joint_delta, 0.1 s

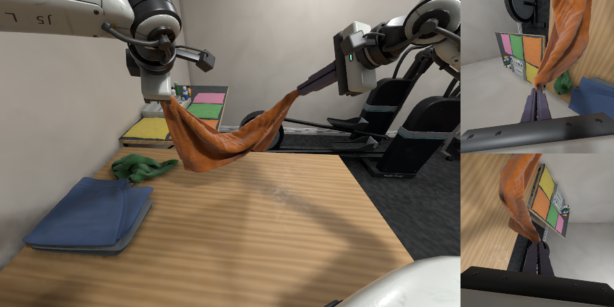R joints 106 89 -72 115 -98 74 -51, 505 -440 1207, 79 0 -62, 61 -21 77, 3. L joints 128 -4 -110 72 -98 68 -23, 634 -66 1208, 78 0 -62, -61 21 -77, 3. Torso joints 374. Base. Head -26 37. Camera 148 -38 1357, 72 -35 -61, -43 -90 0

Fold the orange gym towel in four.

R500500500500500500500503 L500500500501499500500497 B500500500
